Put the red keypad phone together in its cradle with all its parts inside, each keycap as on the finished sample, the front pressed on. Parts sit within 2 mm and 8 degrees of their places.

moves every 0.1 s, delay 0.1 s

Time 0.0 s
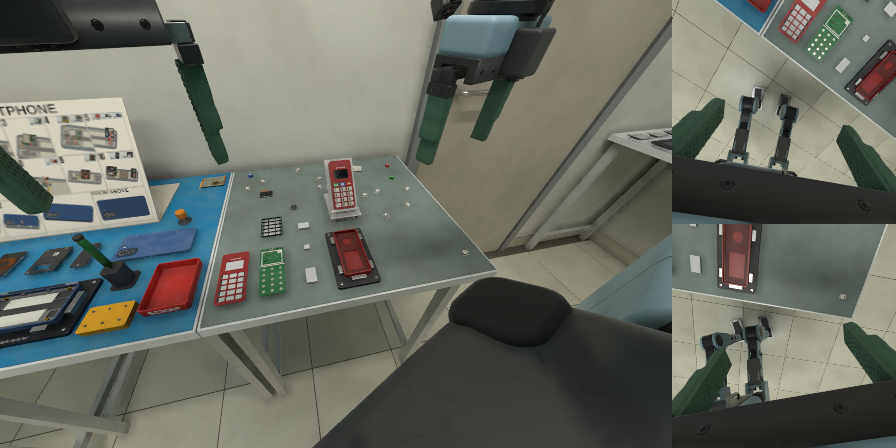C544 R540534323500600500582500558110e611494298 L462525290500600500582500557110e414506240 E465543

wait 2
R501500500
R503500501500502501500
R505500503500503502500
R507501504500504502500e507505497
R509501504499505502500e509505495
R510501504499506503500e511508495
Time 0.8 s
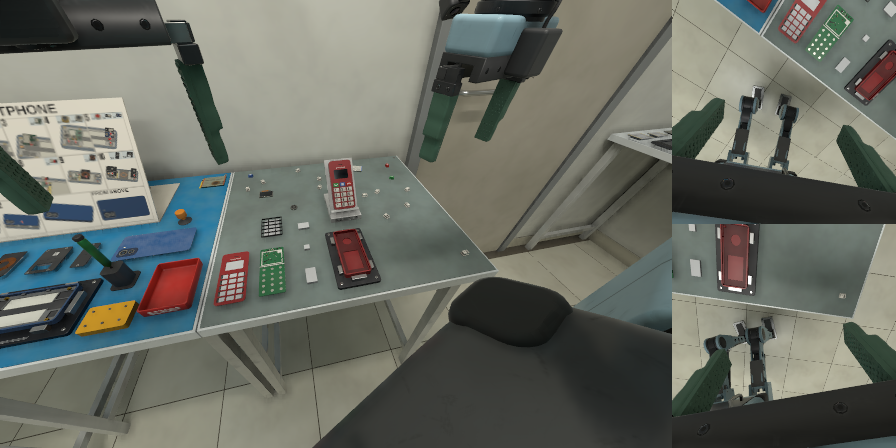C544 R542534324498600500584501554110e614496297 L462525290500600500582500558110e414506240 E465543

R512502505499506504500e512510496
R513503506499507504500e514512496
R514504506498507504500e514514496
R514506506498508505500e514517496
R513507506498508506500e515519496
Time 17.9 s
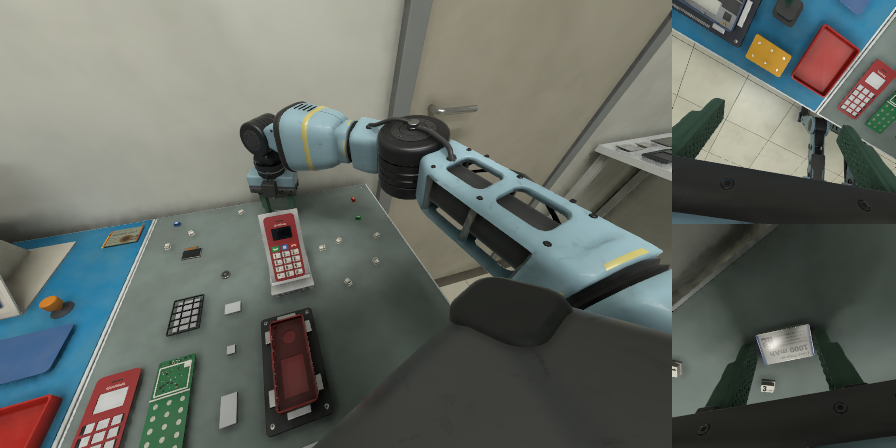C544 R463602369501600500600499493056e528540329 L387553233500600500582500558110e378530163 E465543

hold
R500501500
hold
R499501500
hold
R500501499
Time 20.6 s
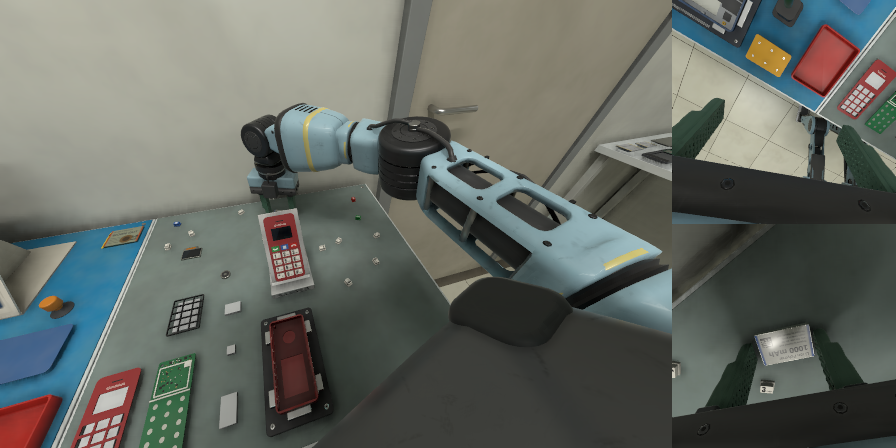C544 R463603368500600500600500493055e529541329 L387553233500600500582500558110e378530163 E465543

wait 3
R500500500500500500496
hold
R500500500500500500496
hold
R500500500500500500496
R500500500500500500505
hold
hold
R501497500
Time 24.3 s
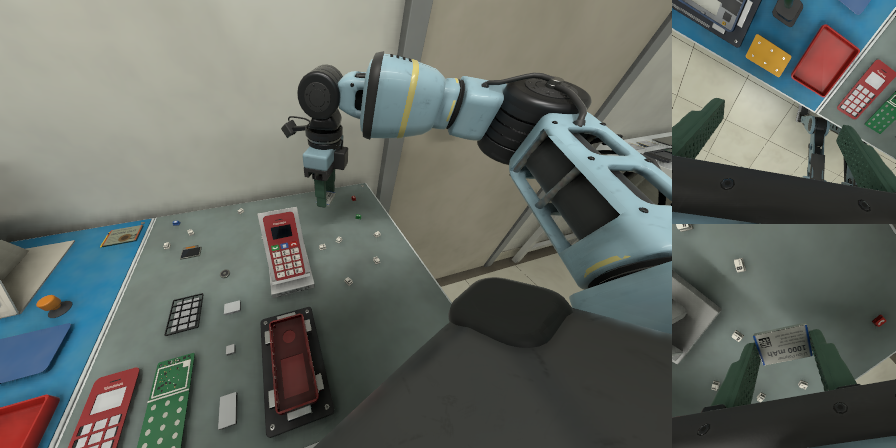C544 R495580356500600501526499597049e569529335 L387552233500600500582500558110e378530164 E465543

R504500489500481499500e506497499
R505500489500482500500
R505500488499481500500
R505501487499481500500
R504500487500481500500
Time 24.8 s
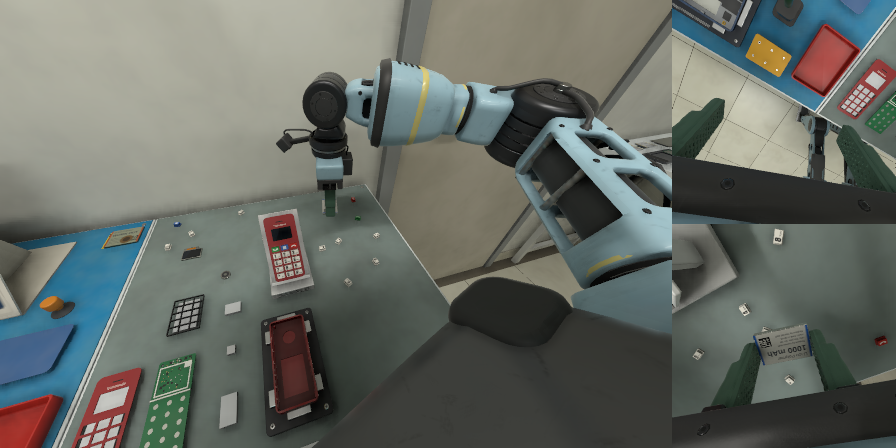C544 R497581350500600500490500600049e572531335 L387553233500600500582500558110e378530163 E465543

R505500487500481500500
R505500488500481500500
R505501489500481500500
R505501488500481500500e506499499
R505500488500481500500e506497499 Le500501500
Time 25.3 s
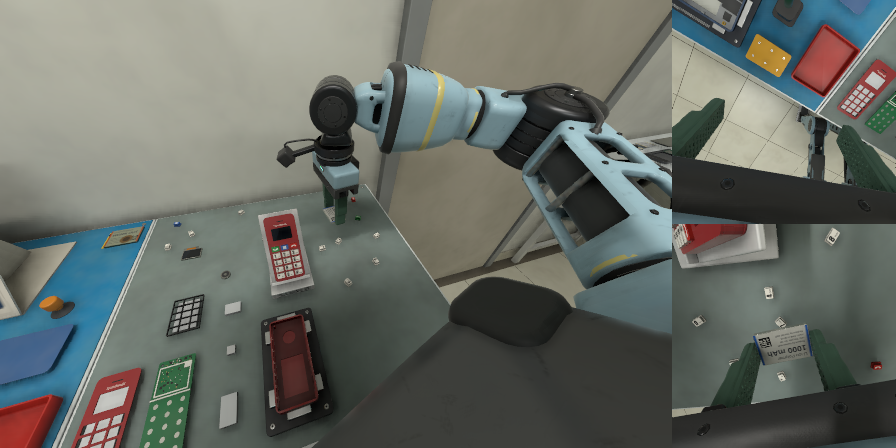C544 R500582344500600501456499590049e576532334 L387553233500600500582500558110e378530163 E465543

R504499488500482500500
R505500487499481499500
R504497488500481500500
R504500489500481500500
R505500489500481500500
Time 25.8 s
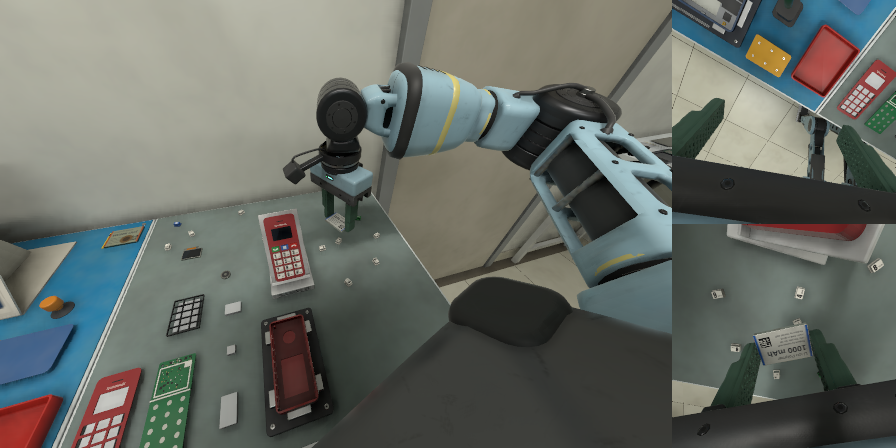C544 R502581337500600501427499569049e579532333 L387553233500600500582500558110e378530163 E465543

R505500488500482500500
R505501488500482500500
R505501489500481500500e504500499
R505500489499481499500e505498498
R505500489499481500500e504498498 Le500502501
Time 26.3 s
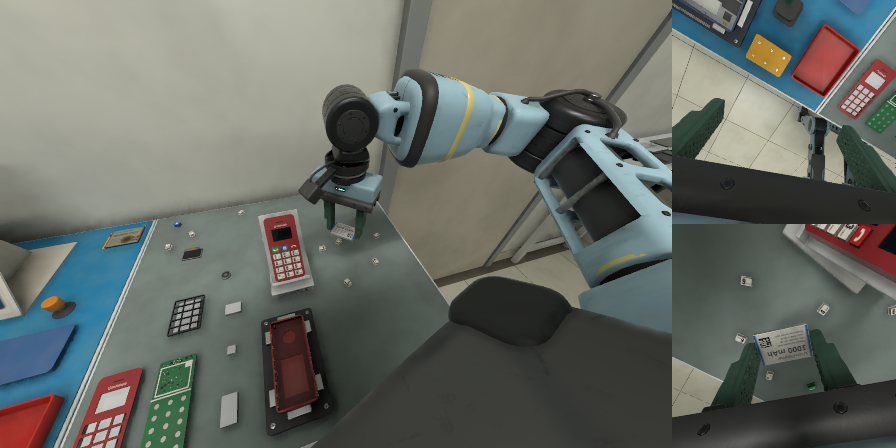C544 R505582331500600501408499539049e582533333 L387554233500600500582500558110e378531163 E465543

R506501489500481500500
R505498489500481500500
R505501488500481499500
R504501488500481500500
R504501488500481500500
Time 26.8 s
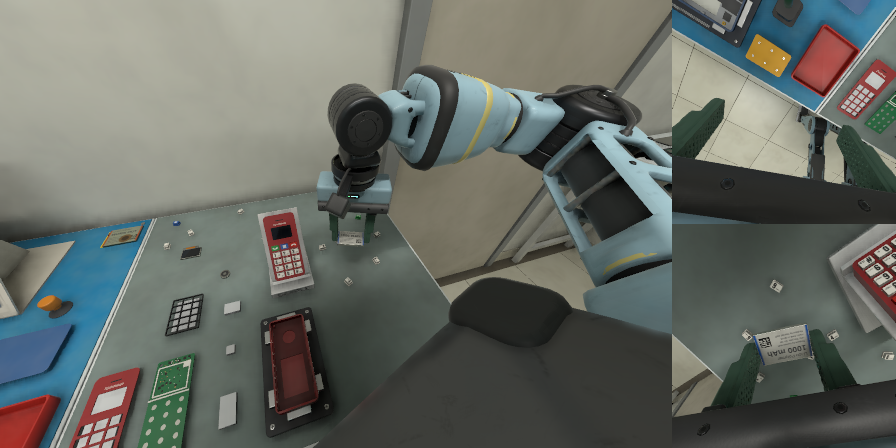C544 R508580325500600501400500504049e584532332 L387552233500600500582500558110e378530163 E465543

R504501488500482500500
R504500489500484500500
R503499492500487500500
R502499495499491500500
R501500497499494500500e501496499
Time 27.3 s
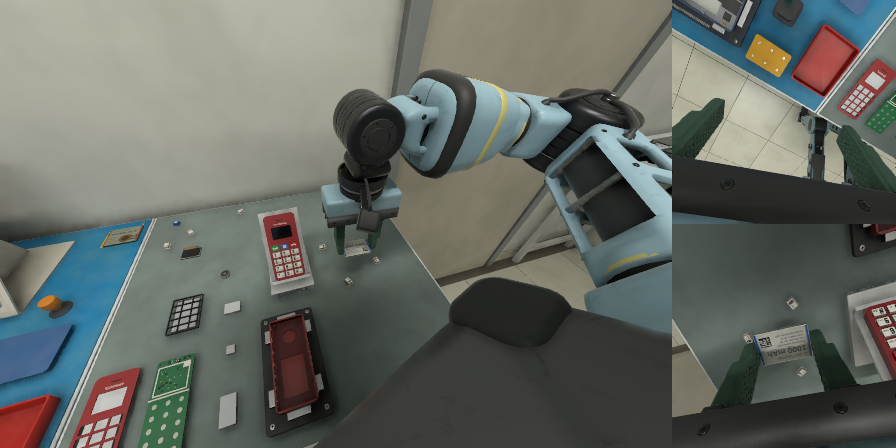C544 R510581319500600501403500475049e586533332 L387552233500600500582500558110e378530163 E465543

Re501495499
hold
R500500500
hold
R500500499501500500500
R499500498501498500500
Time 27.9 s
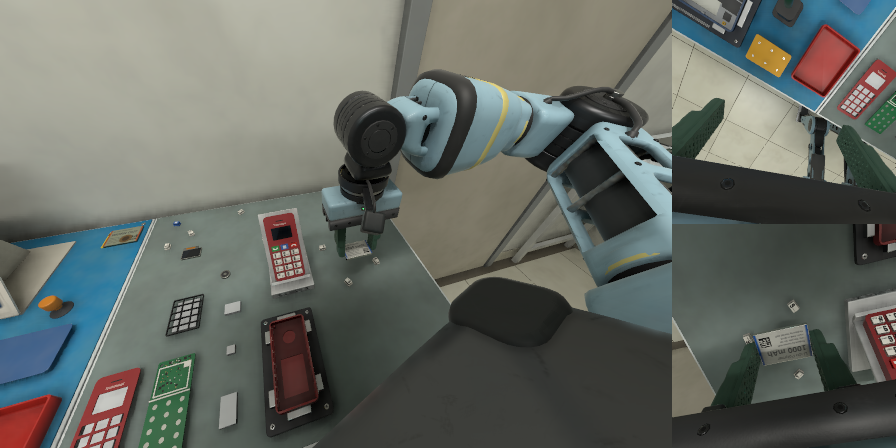C544 R510581319500600500404500471049e586532332 L387552233500600500582500558110e378530163 E465543

R498500496500496500500
R496500493500492500500
R494501488500488500500
R492502484500485500500
R490503481500482500500
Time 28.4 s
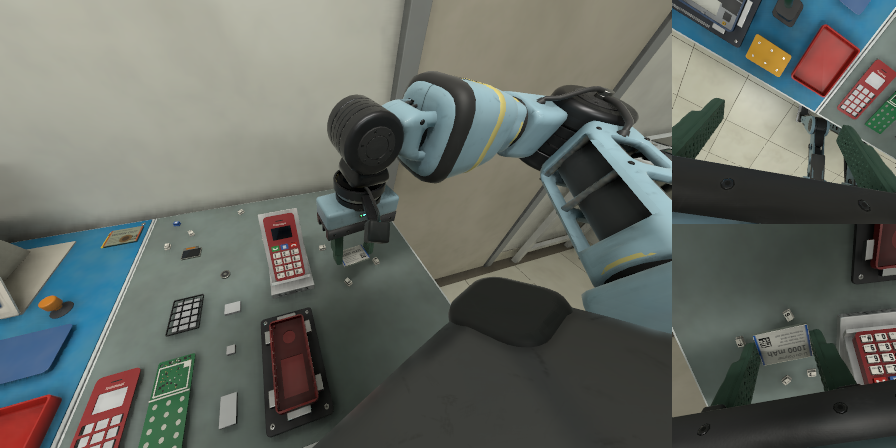C544 R508581315500600501409500458049e583532332 L387552233500600500582500558110e378530163 E465543

R489503481500481500500
R489503482499481500500
R489502481499481500500
R489501480500481500500
R489502480500480500500
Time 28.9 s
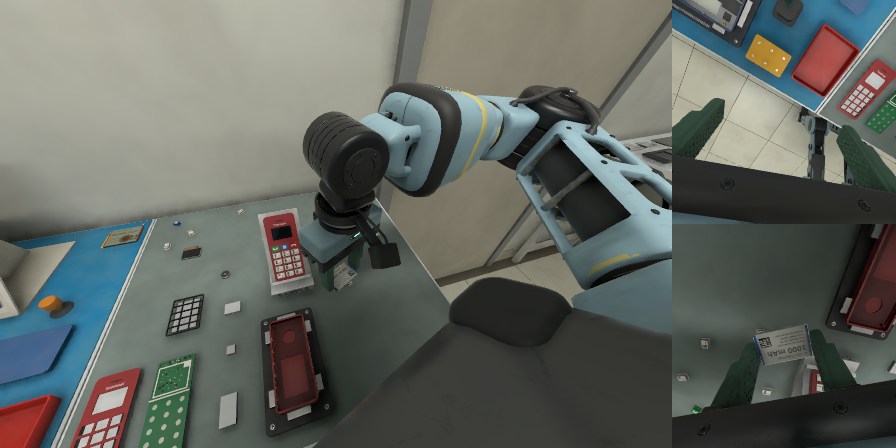C544 R502583304500600500430500429049e574532334 L387552233500600500582500558110e378530163 E465543

R489504482500481500500e479499502
R489504482500481500500e479497501 Le500501500
R490503481500481500500
R491503481500481500500
R490502481500481500500
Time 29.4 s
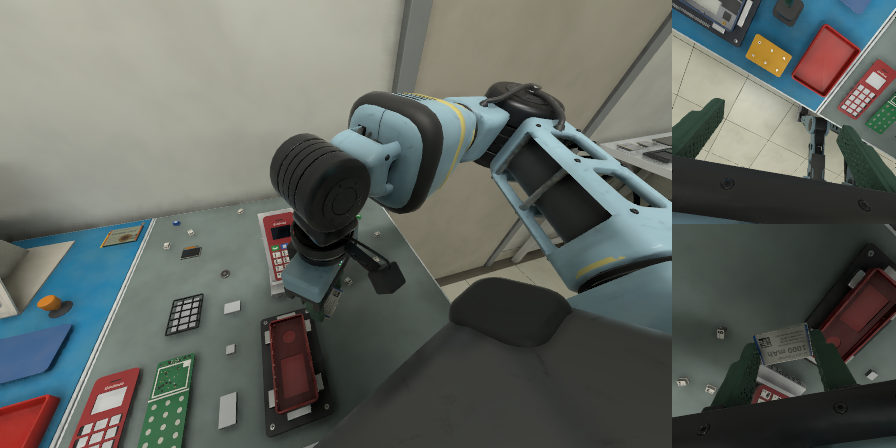C544 R496584294500600501460500408049e562531335 L387552233500600500582500558110e378530163 E465543

R490503480499480500500
R489502480499480500500
R489503481500481500500
R488503481500481500500e475499496
R489503481500481500500e476497495
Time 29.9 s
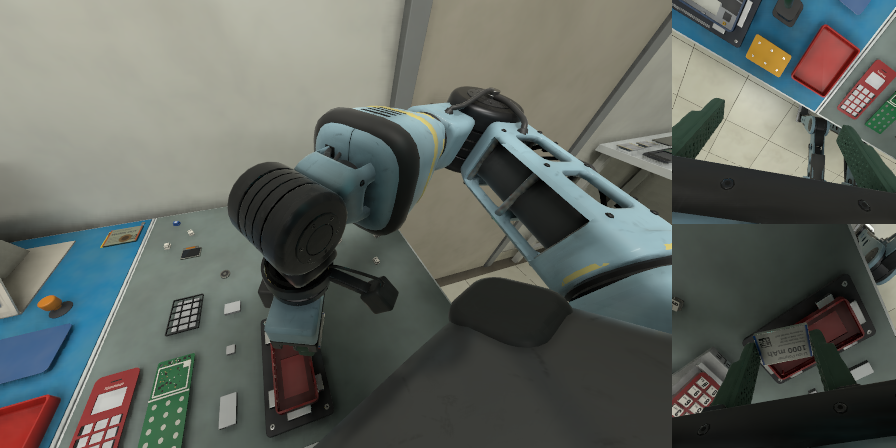C544 R491586283500600500496500400049e550532334 L387552233500600500582500558110e378530163 E465543

R490502481500481500500
R492502484500484500500
R493501487499487500500
R495501491499490500500
R497501494500494500500
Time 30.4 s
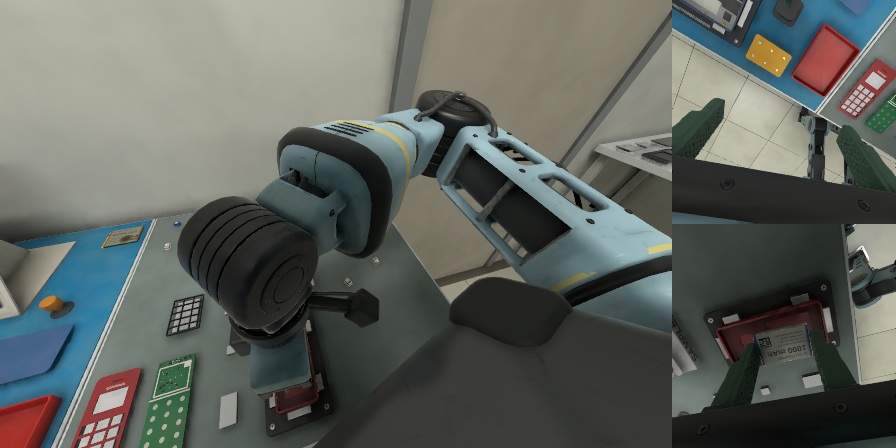C544 R486587275500600500525500403049e538533332 L387553233500600500582500558110e378530163 E465543

R499500497
hold
hold
hold
R500501500
R500503500
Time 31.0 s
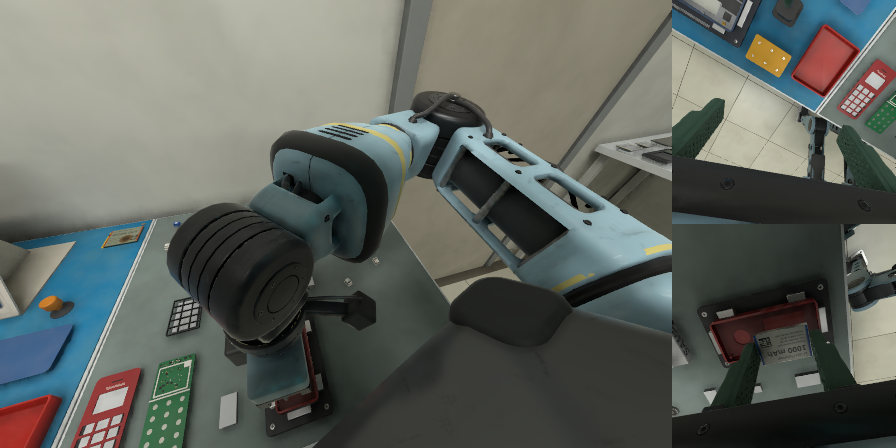C544 R486587274500600500529500404049e536533331 L387553233500600500582500558110e378530163 E465543

R499507500
R499511500
R499513500500500501500
R499514500
R499513500
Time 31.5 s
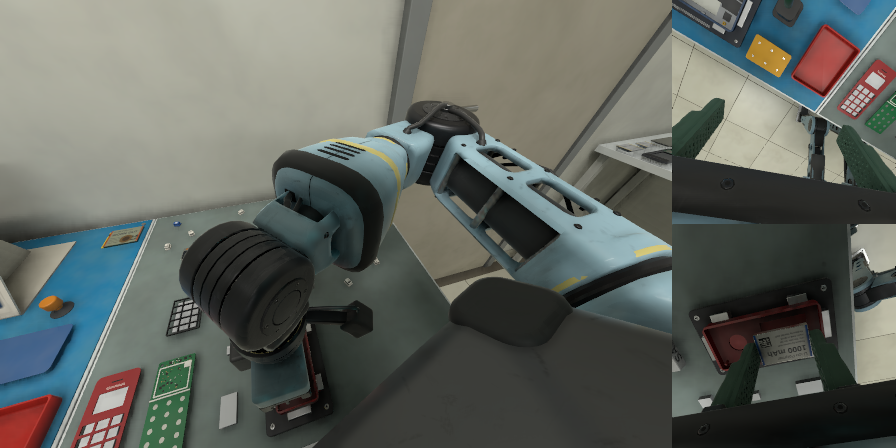C544 R485592274500600500529500404049e536536332 L387553233500600500582500558110e378530163 E465543

R499511499
R500508499
R500506500
hold
hold
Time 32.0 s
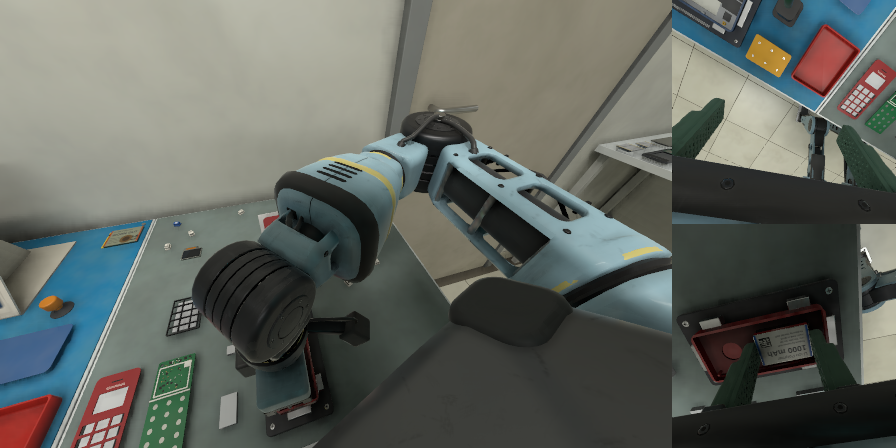C544 R485597273500600500529500404049e535539332 L387553233500600500582500558110e378530163 E465543

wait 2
R500501500
R500501499
R500501498
R500501498
hold
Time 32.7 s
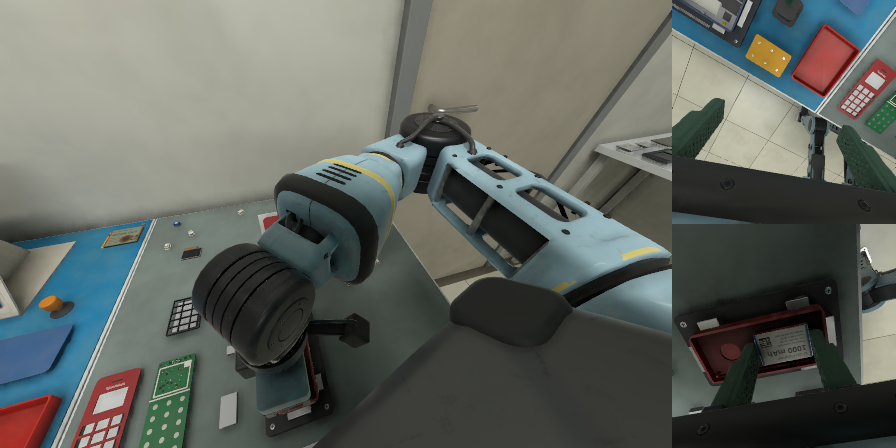C544 R485597273500600500529500404049e535540332 L387553233500600500582500558110e378530163 E465543

R500501500
R500502499
hold
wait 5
R500501501
hold
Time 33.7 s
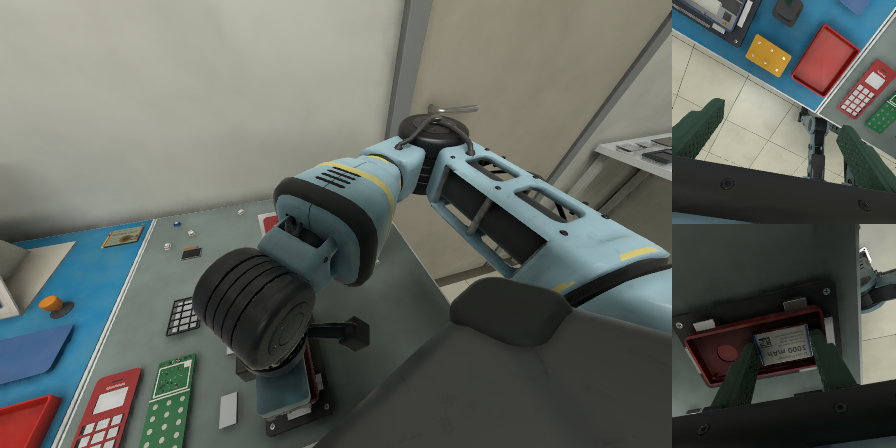C544 R485598273500600500529500404049e535540332 L387553233500600500582500558110e378530163 E465543

R500501500
hold
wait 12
R500500501
hold
hold
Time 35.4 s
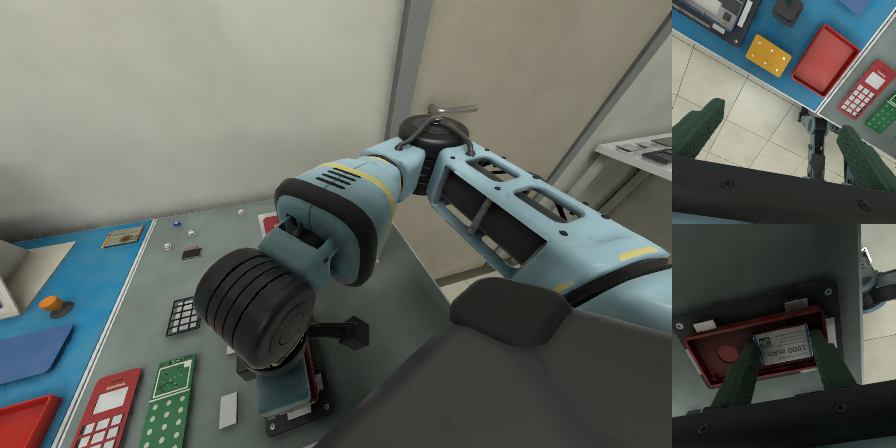C544 R485599273500600500529500404049e535540332 L387553233500600500582500558110e378530163 E465543

hold
hold
R501500501
hold
R500500500
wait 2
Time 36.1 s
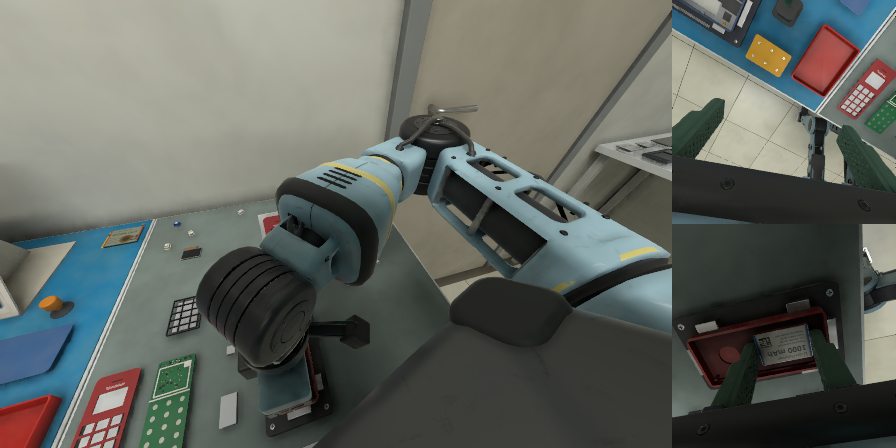C544 R485599273500600500529500404049e535540332 L387553233500600500582500558110e378530163 E465543

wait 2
R500501500
hold
R500501500
R500501500
R500502500
hold
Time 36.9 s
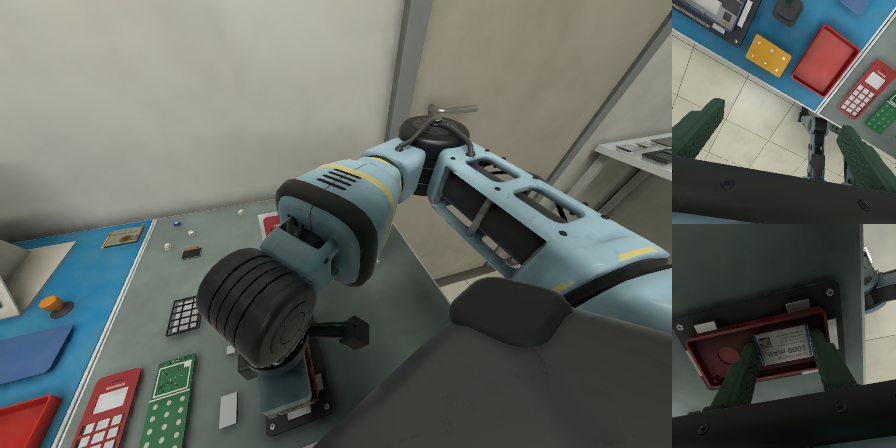C544 R485599273500600500529500404049e535541332 L387553233500600500582500558110e378530163 E465543

R500500500
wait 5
R500500500500500500514
R500500500500500500504
hold
hold
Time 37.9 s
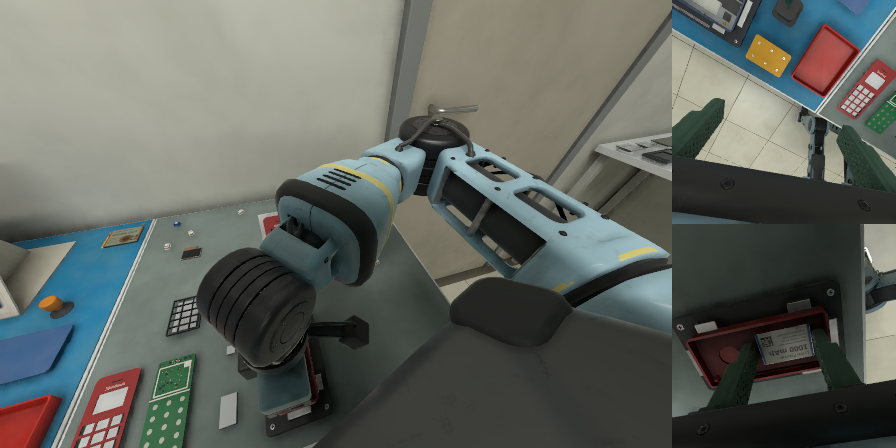C544 R485599273500600500529500404053e535541332 L387553233500600500582500558110e378530163 E465543

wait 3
R500499500
R500497500
R500496500
R500495500
R500494500
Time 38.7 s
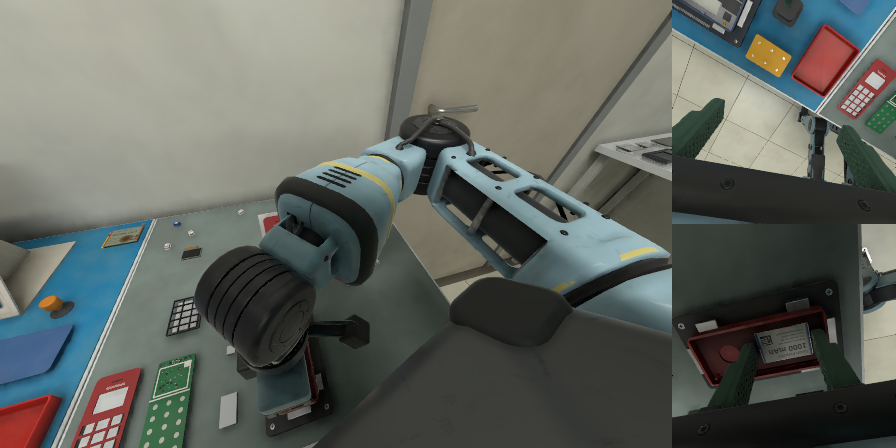C544 R485598273500600500529500404053e535540332 L387553233500600500582500558110e378530163 E465543

R500493501
R499491503
R497489504
R496489504
R496489503
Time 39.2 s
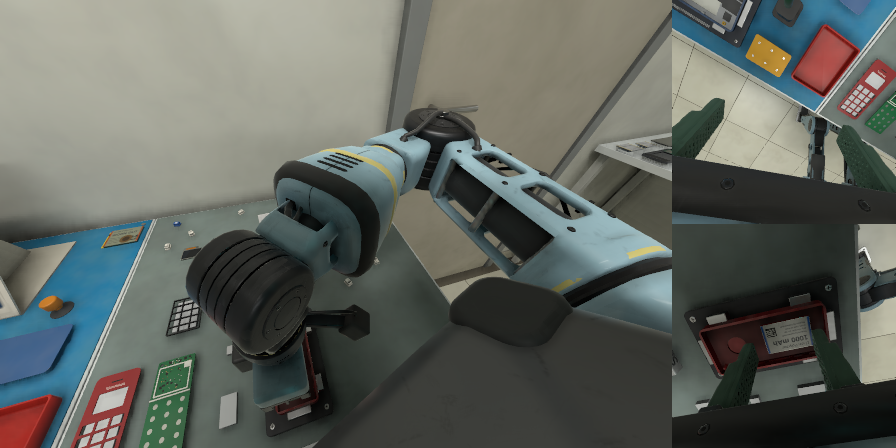C544 R484594274500600500529500404053e536538332 L387553233500600500582500558110e378530163 E465543

R497491502
R499494501500500499500
hold
hold
hold
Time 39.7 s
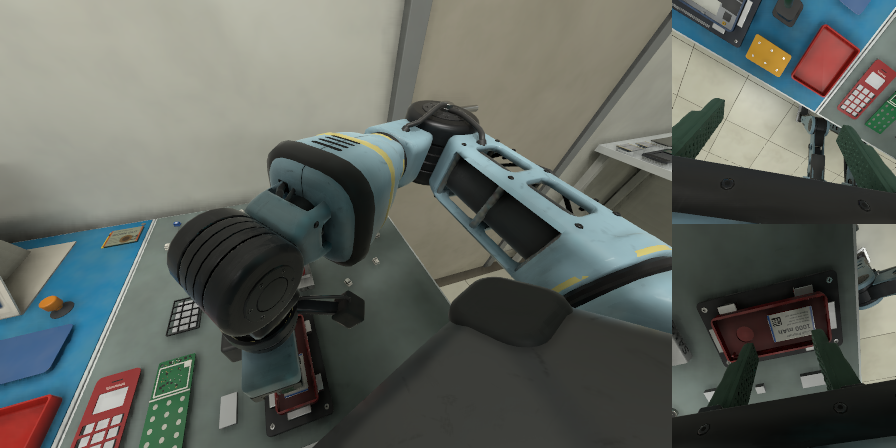C544 R483590275501600500529500404053e536536332 L387553233500600500582500558110e378530163 E465543

R497499501500502500500
R494499503500504500503
R489498504500507500500
R484498505500510500496
R479497507500514500500
R477497508500517500500
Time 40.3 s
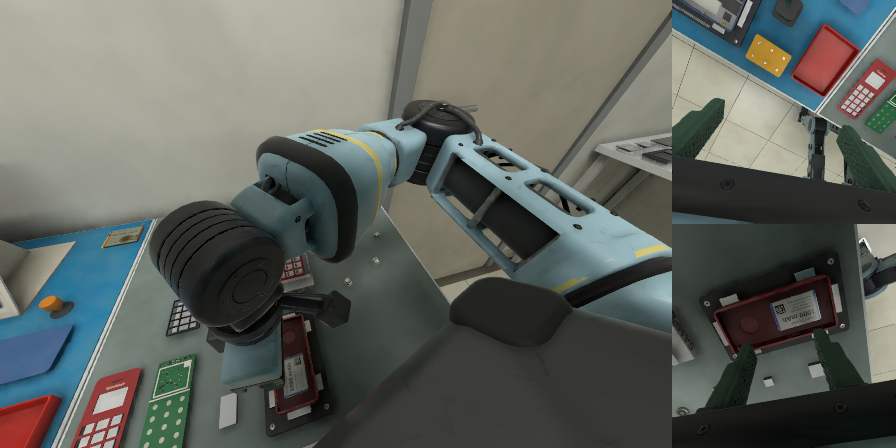C544 R479589277501600500519500402055e533535331 L387553233500600500582500558110e378530163 E465543

R476496508500517501497e489495495
R475496508500517501500e488494494
R475497508500518500497
R474498509500518500495
R475498508500517500500
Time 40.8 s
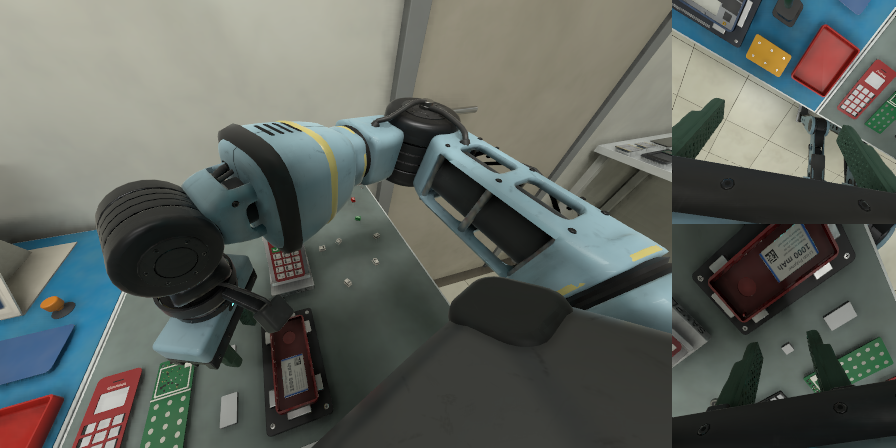C544 R465588281500600500487500401044e527534328 L387553233500600500582500557110e378530163 E465543

R475497508500518501500
R477498511500518501500
R479500514500518500496
R483502518500517500500e493497496
R486502520501517500500
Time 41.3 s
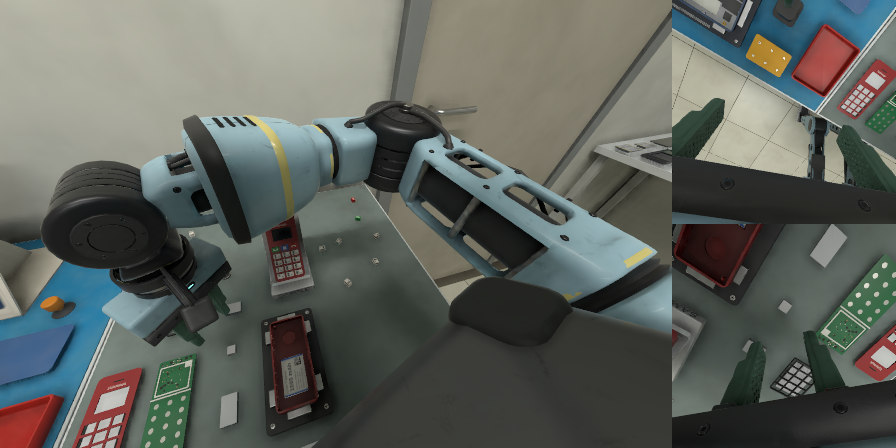C544 R453587287500600499455499411038e520534325 L387553233500600500582500558110e378530163 E465543

R489501523501518501500
R491501525500518501497
R493503526500517500507
R493504527500517500500
R493504527500518500500
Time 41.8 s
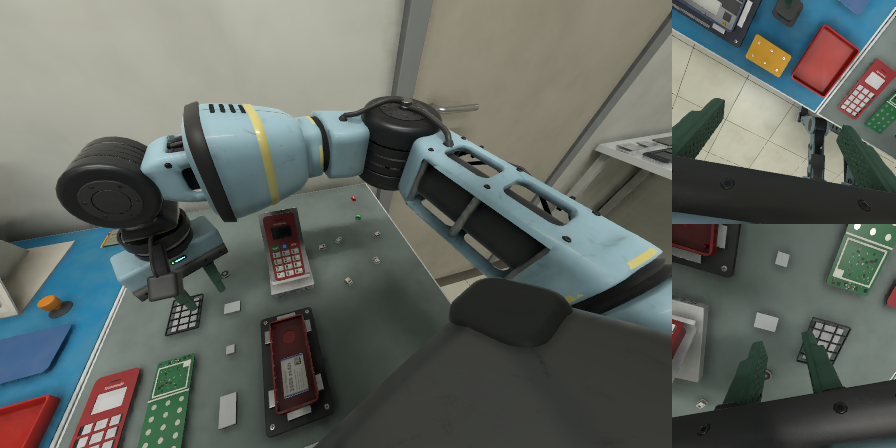C544 R447586299500600499428499430035e520533324 L387552233500600500582500558110e378529163 E465543

R494503528500518500496
R494503527501517500500e501499500
R494504525501517500500e499499499
R494504521500515500500e499501499
R495504517500512500500
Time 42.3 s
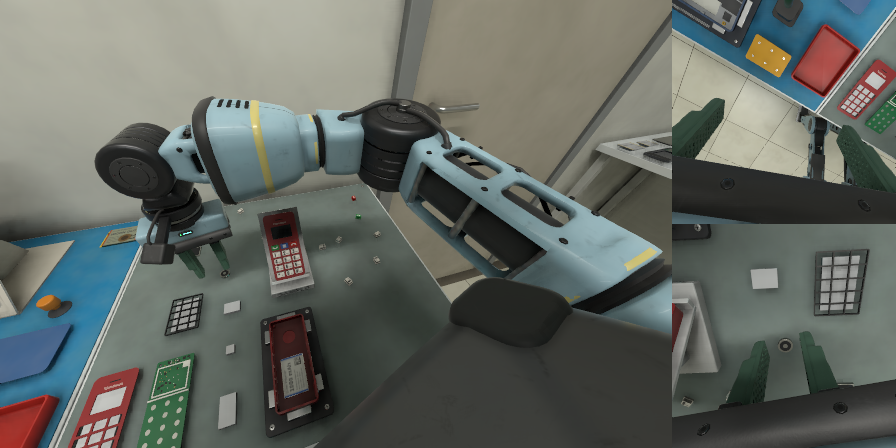C544 R444588314500600500410500457031e520534324 L387552233500600500582500558110e378529163 E465543

R497503512500508500500
R498501508500505501500
hold
R499500501501501500500
hold
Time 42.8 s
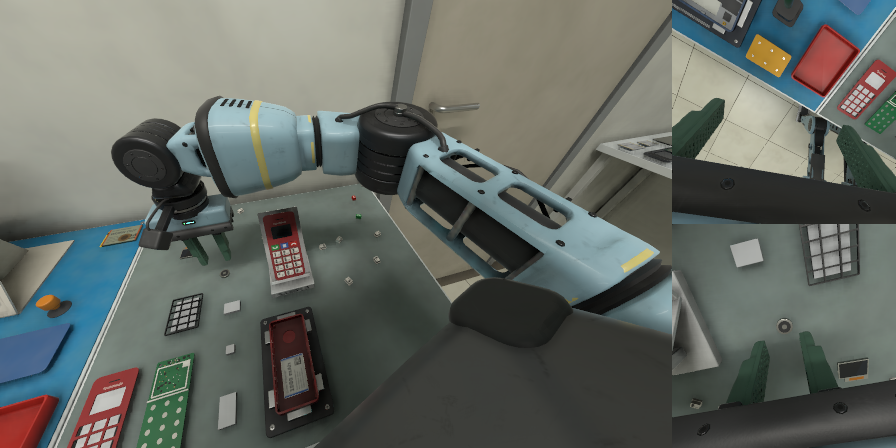C544 R442589319499600499404499470031e519534324 L387551232500600500582500558110e378529163 E465543

hold
hold
R500502500
R500505500500500500503
R500506500
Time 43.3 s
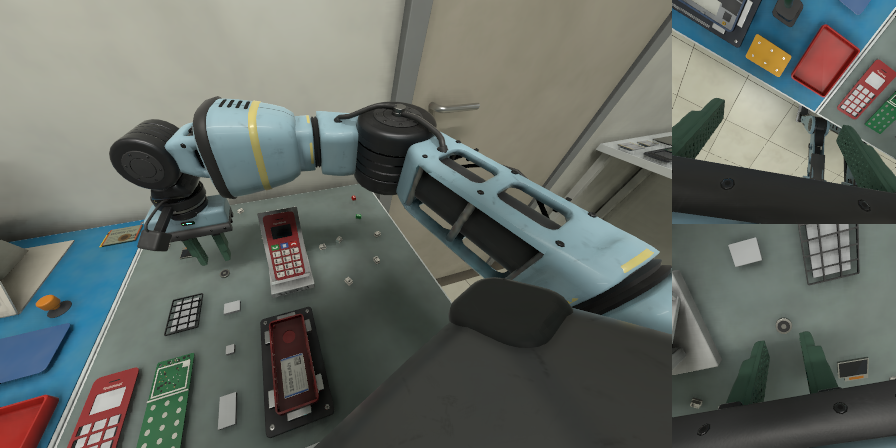C544 R442590319499600500404499471032e519534324 L387551232500600500582500558110e378529163 E465543

R500506500500500500495
R500506500
R500506499
R500506500
R500506500
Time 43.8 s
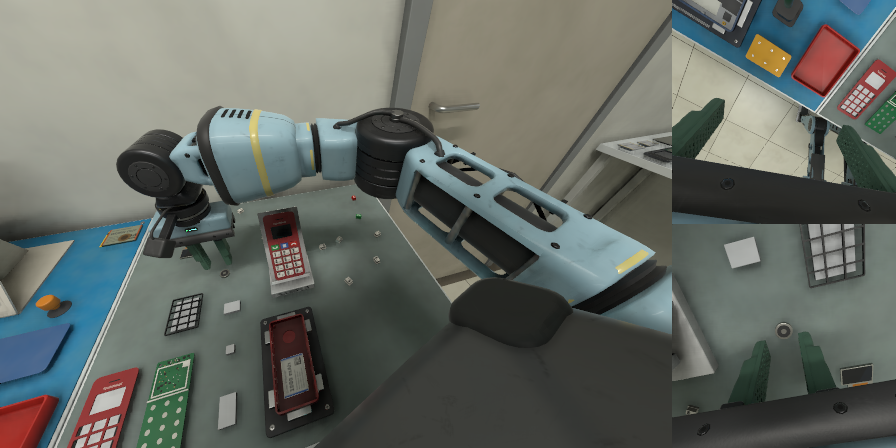C544 R442593319499600500404499471029e519536324 L387551232500600500582500558110e378529163 E465543

R500506500
R500506500
R500506501500500500503
R500506501
R500505500500500500496
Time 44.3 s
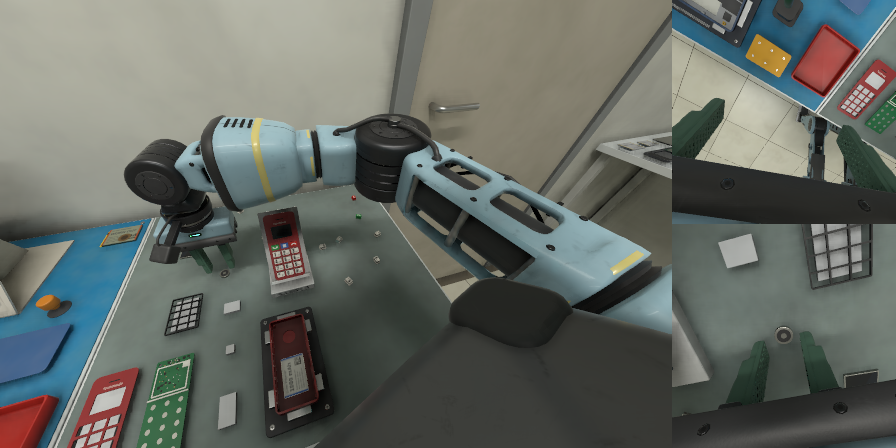C544 R442596319499600500404499471032e519538324 L387551232500600500582500558110e378529163 E465543

R501505500
R501505500
R500506500
R499505500
R499504500
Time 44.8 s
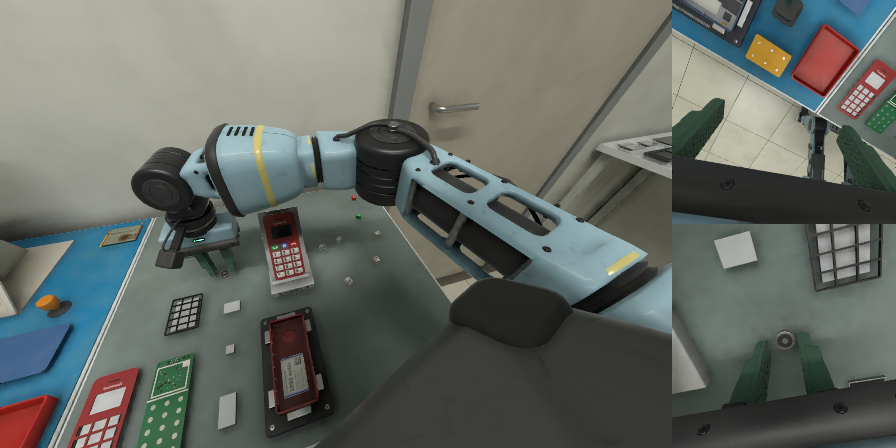C544 R442599319499600500404500471028e519540324 L387551232500600500582500558110e378529163 E465543

R500503500
R500503500
R500502499
R500501499
hold
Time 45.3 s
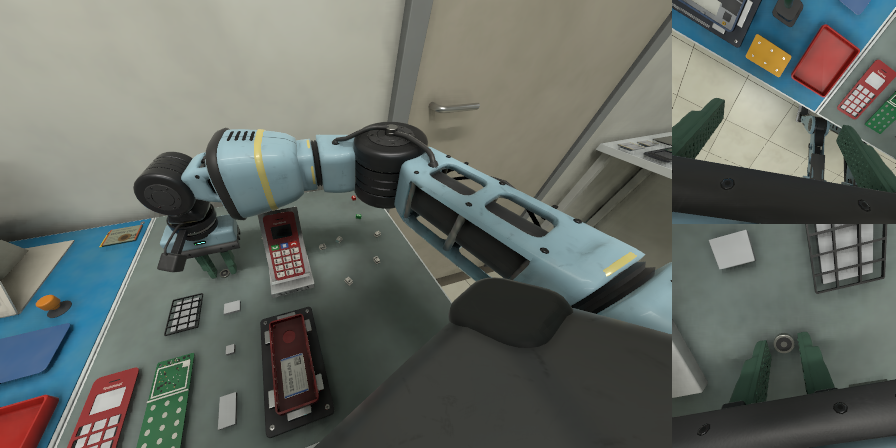C544 R442601319499600500404499471028e519541324 L387551232500600500582500558110e378529163 E465543

hold
R500501500
hold
R500502501
hold
R499501500
hold
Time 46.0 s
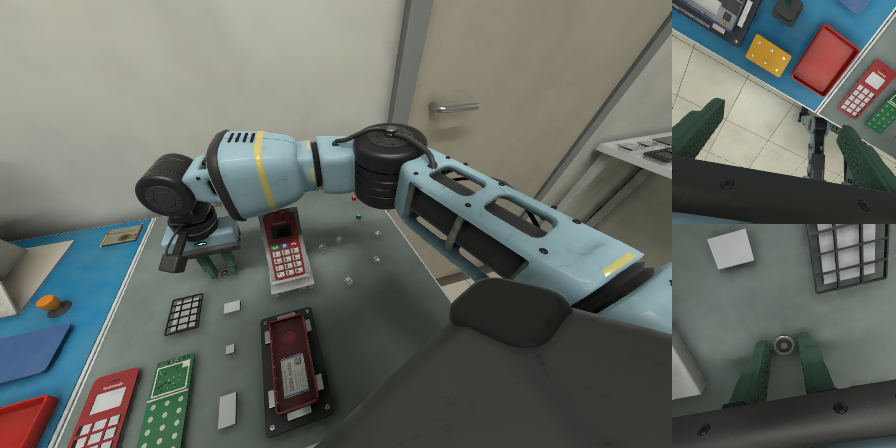C544 R442601320499600500404499471028e519541324 L387551232500600500582500558110e378529163 E465543

hold
hold
R500500500500500500497
hold
R500500500500500500497
hold
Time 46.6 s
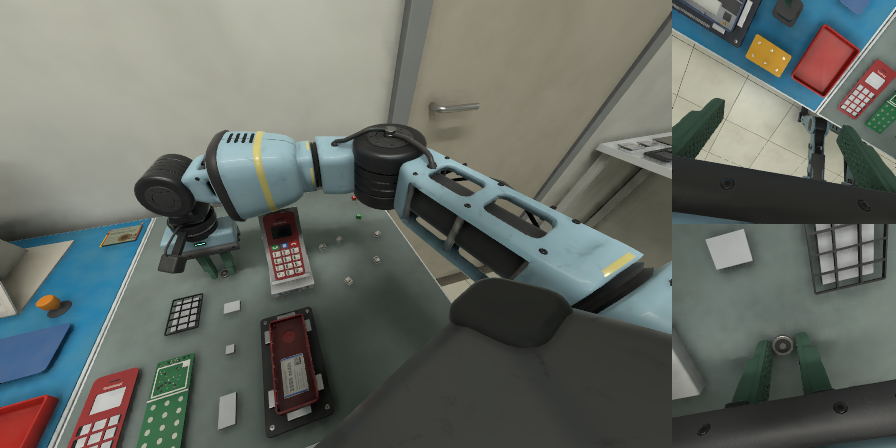C544 R442601319499600500404499471025e519541324 L387551232500600500582500558110e378529163 E465543

R500500500500500500497
hold
R500500500500500500497
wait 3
R500498500
R500495500
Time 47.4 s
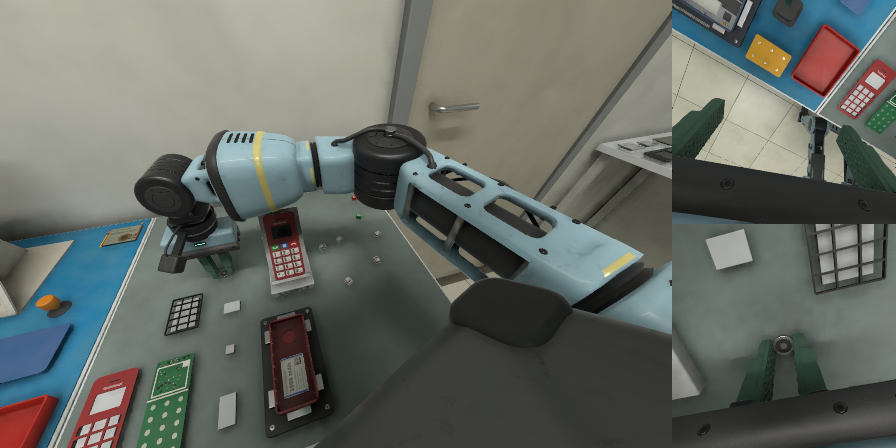C544 R442601319499600500404499471019e519541324 L387551232500600500582500558110e378529163 E465543

R500490499
R500486498
R501482494e499487499
R504479489
R509479482
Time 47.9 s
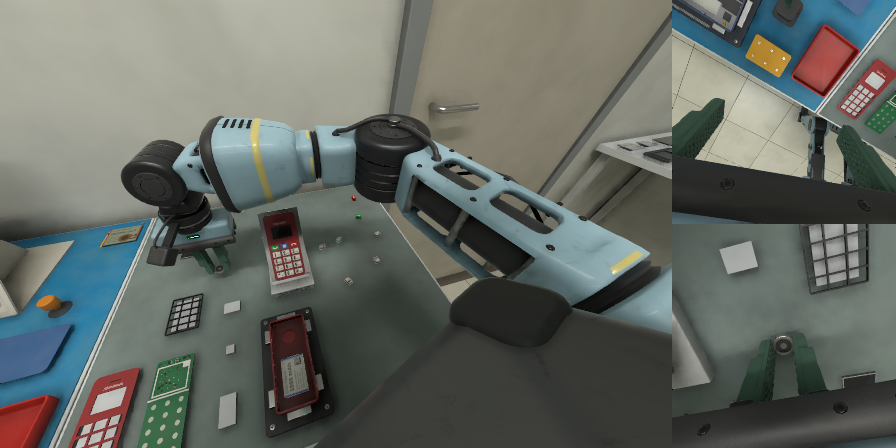C544 R442595318499600500404499471019e519538324 L387552233500600500582500558110e378530163 E465543

R513483476
R517488469
R521494464e509492504
R526498464e512491505
R529500466
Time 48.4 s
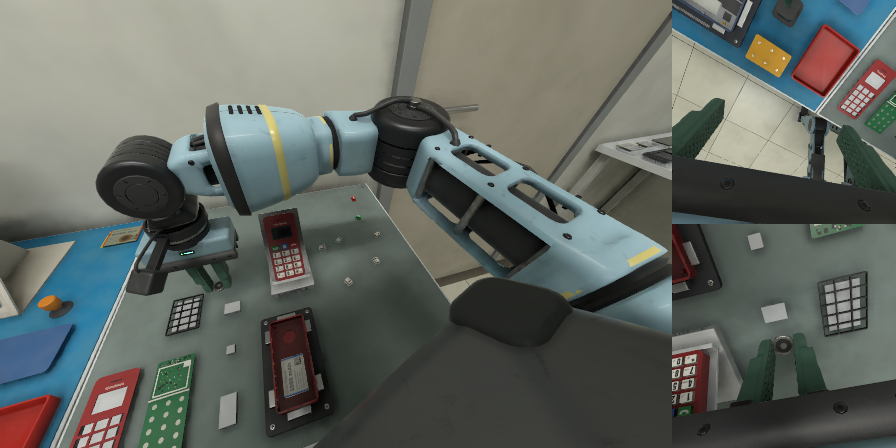C544 R451588302499600501404499471019e524533326 L387552233500600500582500558110e378530163 E465543

R533502469499500499500
R534502475
R537504481
R538505487e524499509
R535508493
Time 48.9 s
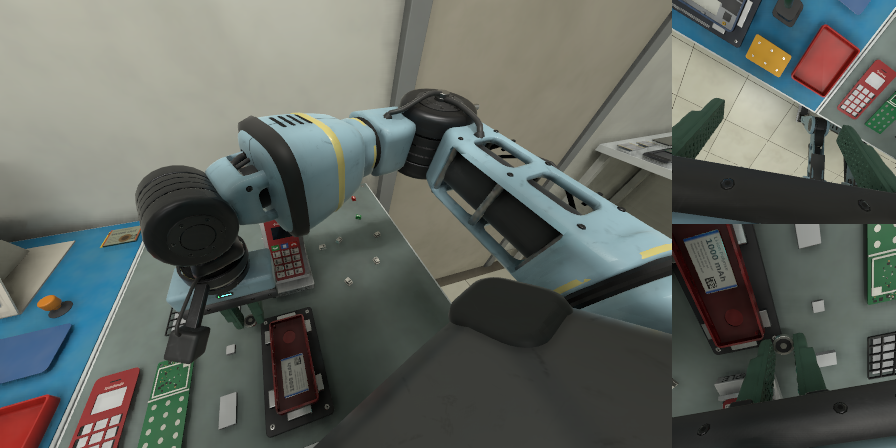C544 R469589288499600500404499471019e533532330 L387552233500600500582500558110e378529163 E465543

R529510497
R520510498
R512509498
R505506499
R502504500
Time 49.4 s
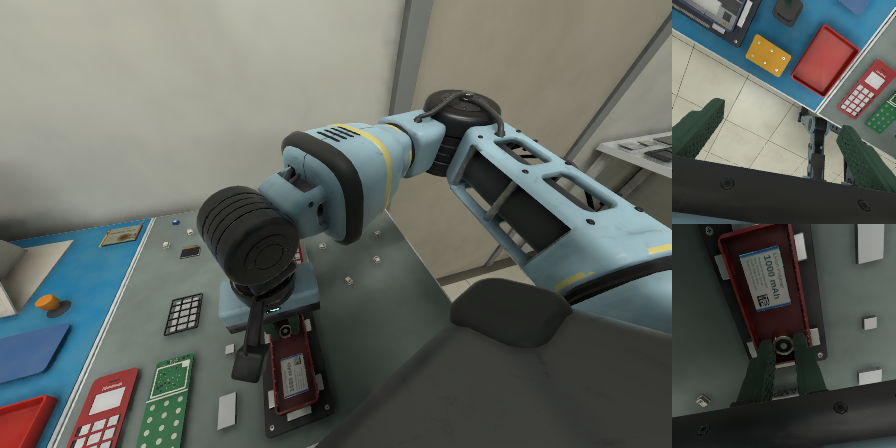C544 R481593287500600500404500471019e542533333 L388551232500600500582500558110e378529163 E465543

hold
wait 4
R499501500
R499502500
R500503500
R501503500
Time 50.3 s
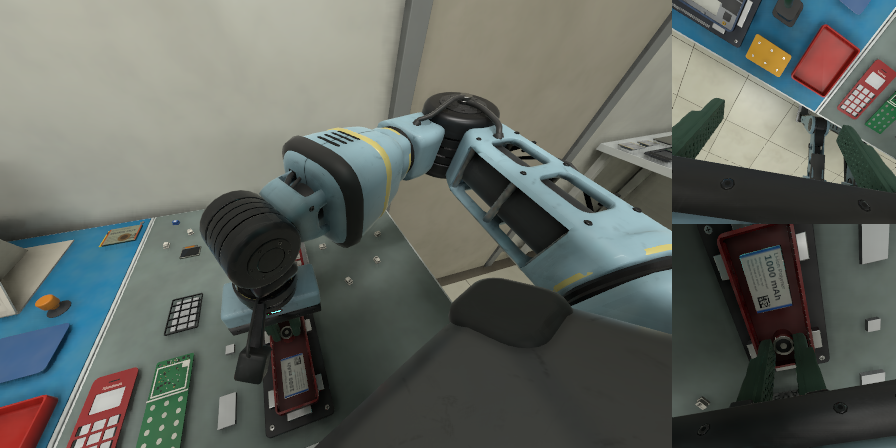C544 R481594287500600500404500471019e542534333 L388551232500600500582500558110e378529163 E465543

R501503500
R500503500
R499503500
R499502500
R500502500
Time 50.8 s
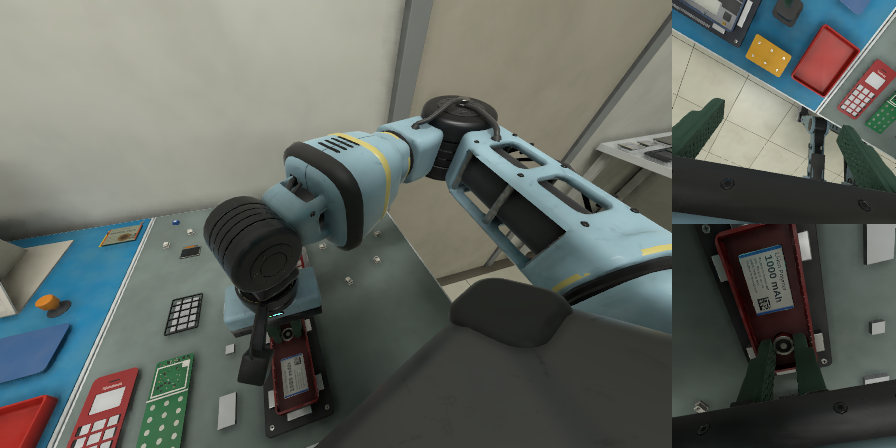C544 R481596287500600500404500471019e542535333 L388551232500600500582500558110e378529163 E465543

hold
hold
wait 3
R499501500
hold
R499501500
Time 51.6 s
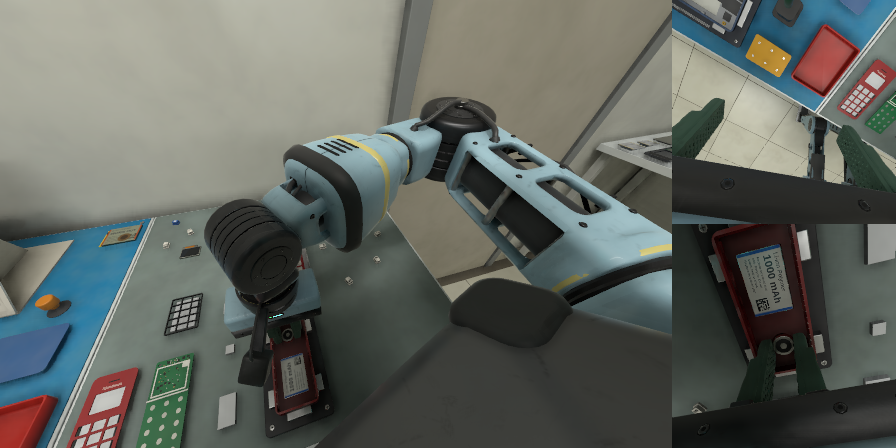C544 R481597287500600500404500471019e542535333 L388551232500600500582500558110e378529163 E465543

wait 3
R500501500
hold
R501502500
hold
R500500500
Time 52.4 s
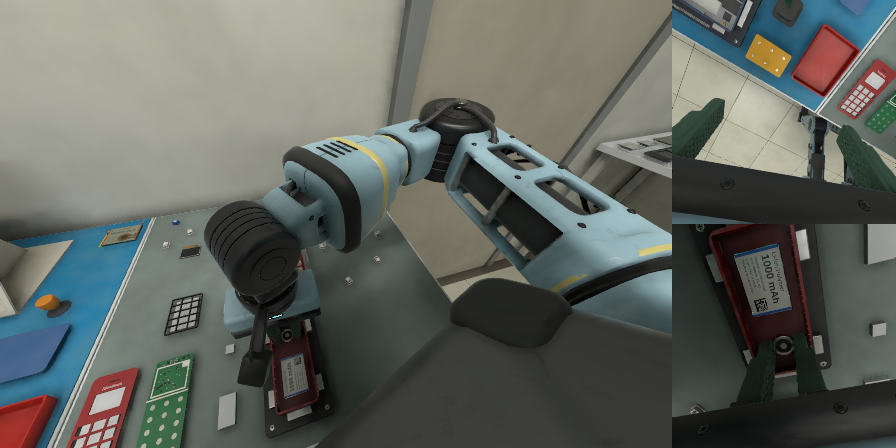C544 R481597287500600500404500471019e542536333 L388551232500600500582500558110e378529163 E465543

hold
R500500500
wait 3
R501499500
hold
R500499500
hold
R500500500
R501500500
